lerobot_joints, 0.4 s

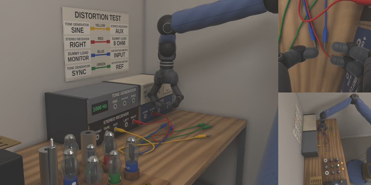R joints 112 48 -122 91 -74 14 115, 824 -426 89, 1 0 -100, 96 28 1, 23, tips 0 -24 159, 15 22 160, -15 22 160. Torso joints 676. Base. Camera -6 528 403, 71 -68 -19, -69 -72 0
{"j1.pos": 112.0, "j2.pos": 47.5, "j3.pos": -122.2, "j4.pos": 91.3, "j5.pos": -73.5, "j6.pos": 13.6, "j7.pos": 115.2, "grip.pos": 15, "thumb_x.pos": 0.0, "thumb_y.pos": -23.5, "thumb_z.pos": 158.8, "index_x.pos": 15.2, "index_y.pos": 22.4, "index_z.pos": 159.9, "middle_x.pos": -15.2, "middle_y.pos": 22.3, "middle_z.pos": 159.9, "t1.pos": 676.1, "forward.pos": 0.0, "left.pos": 0.0, "turn_left.pos": 0.0}

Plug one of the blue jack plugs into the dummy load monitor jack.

{"j1.pos": 110.7, "j2.pos": 49.0, "j3.pos": -121.4, "j4.pos": 93.5, "j5.pos": -70.6, "j6.pos": 10.7, "j7.pos": 116.6, "grip.pos": 15, "thumb_x.pos": 0.0, "thumb_y.pos": -23.4, "thumb_z.pos": 158.8, "index_x.pos": 15.2, "index_y.pos": 23.0, "index_z.pos": 159.9, "middle_x.pos": -15.2, "middle_y.pos": 22.0, "middle_z.pos": 159.8, "t1.pos": 675.9, "forward.pos": 0.1, "left.pos": 0.0, "turn_left.pos": 0.0}
